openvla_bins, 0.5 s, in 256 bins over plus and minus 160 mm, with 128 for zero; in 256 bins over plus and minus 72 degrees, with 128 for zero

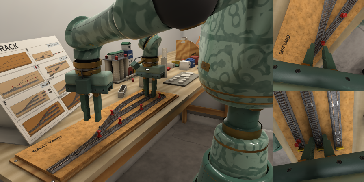R 56 11 931, 2 95 31, -84 -15 52, 21. L -117 67 602, 2 95 32, 97 5 -22, 21. Base. Camera 318, -3 -95 -31

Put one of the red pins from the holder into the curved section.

128 122 126 128 129 128 84 128 128 128 128 128 128 48 128 128 128
